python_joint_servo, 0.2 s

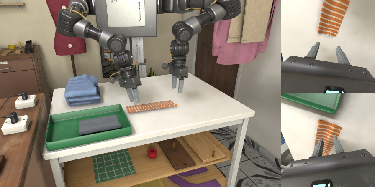R joints 82 -2 -111 86 -56 -10 38, 474 62 867, 7 22 -97, -66 -72 -21, 33. L joints 91 40 -120 122 -63 -15 -80, 403 277 898, 0 -1 -100, -93 -38 0, 55. Torso joints 812. Base. Camera 1400 148 1313, -91 -6 -41, -5 100 -2
right.servo_j([1.423, -0.032, -1.933, 1.504, -0.971, -0.183, 0.662])
right.gripper.move(0.033)
left.servo_j([1.591, 0.705, -2.103, 2.137, -1.107, -0.256, -1.391])
left.gripper.move(0.055)
torso.move(0.812)
base.move(0.000, 0.000, 0.000)

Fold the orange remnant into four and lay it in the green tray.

right.servo_j([1.449, -0.058, -1.980, 1.538, -0.919, -0.226, 0.567])
left.servo_j([1.627, 0.758, -2.107, 2.174, -1.130, -0.242, -1.388])
left.gripper.move(0.060)
